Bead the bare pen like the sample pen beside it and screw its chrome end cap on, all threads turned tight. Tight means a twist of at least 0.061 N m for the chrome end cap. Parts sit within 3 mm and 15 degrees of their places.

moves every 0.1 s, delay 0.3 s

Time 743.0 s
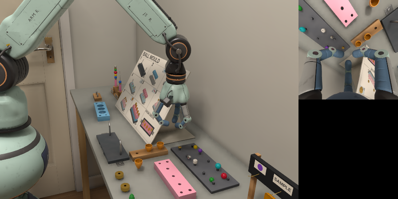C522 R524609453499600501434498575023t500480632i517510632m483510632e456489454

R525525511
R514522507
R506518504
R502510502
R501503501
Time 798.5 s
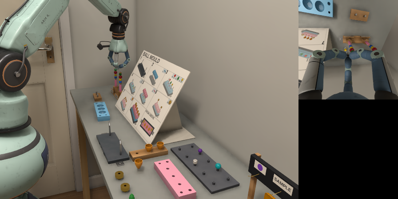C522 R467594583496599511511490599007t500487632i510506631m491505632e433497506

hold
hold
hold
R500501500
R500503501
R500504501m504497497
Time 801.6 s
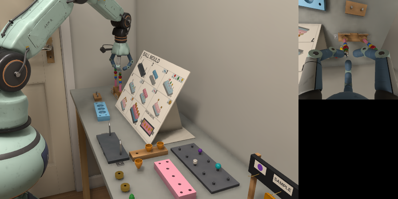C522 R469598590496599512511489599025t500480633i519511633m483510632e435503511

R500500501492500497500
R500500500
Ri499499500
hold
R500501500500498500500
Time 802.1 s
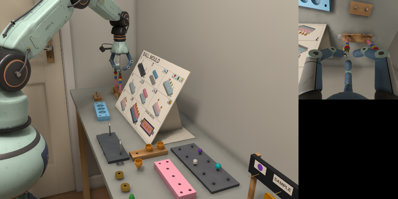C522 R469599590500600500511500599025t500480633i518511633m483510633e434508516

R499505499500492500500
R499508497500482500500
R499506498500468500500
R500502499500458500500
R500500500500453500500
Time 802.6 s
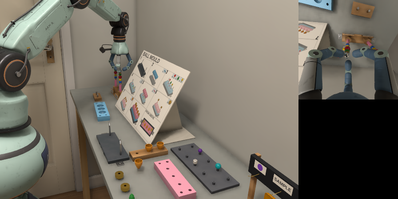C522 R469600589500600500502500600024t500480633i517510633m483510633e434508516

R500500500501452500500
R500500500501452500500
R500500500500453500500
R500500500500452500500
R500500500500452500500
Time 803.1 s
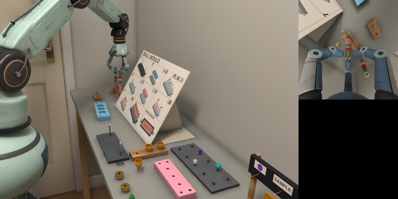C522 R469601589500600500429500570024t500480633i517510633m483510633e434508516

R500500500500452500500
R500500500500452500500
R500500500500452500500
R500500500501451500500t500505500i495497500m504497500
R500500500501453500500
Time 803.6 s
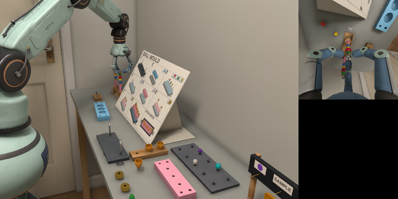C522 R469601589500600500401500488024t500480633i517510633m483510633e434508516

R500500500500457500500t500505500i495497500m504497500
R500500500500474500500t500504500i495497500m505498500
Rt500504500i495497500m505498500
Rt500504500i495497500m505498500
Rt500502498i496498496m504498497
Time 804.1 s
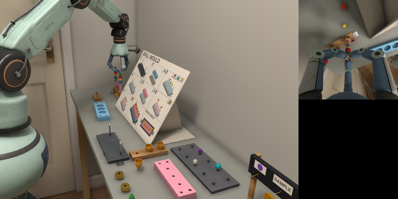C522 R469601589500600500442500418013t500485633i512507633m487507633e434508516

R500500500500505500500t500506495i490495491m509495492
R500501500500524500500t500510492i485492486m514492487
R500500500500543500500t500510492m514492488
R500499500500551500500i486492489
R500499500499553500500m513492490
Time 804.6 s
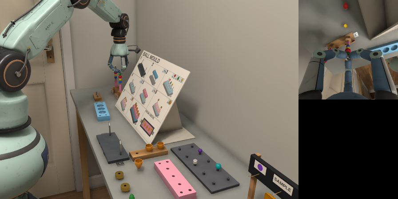C522 R469601589500600500439500421008t500487632i510505632m489506632e434508516

R500499500499552500500t500509494
R500500500500552500500
R500500500500552500500
R500500500500553500500
R500500500500553500500
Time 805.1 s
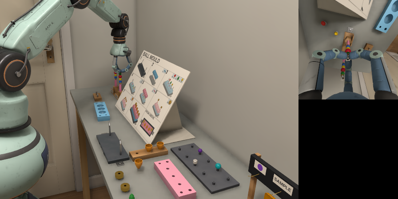C522 R469601589500600500400500503007t500488631i510505632m490506632e434508516

R500500500500552500500
R500500500499552500500
R500500500499553500500
R500500500500553500500
R500500500500553500500
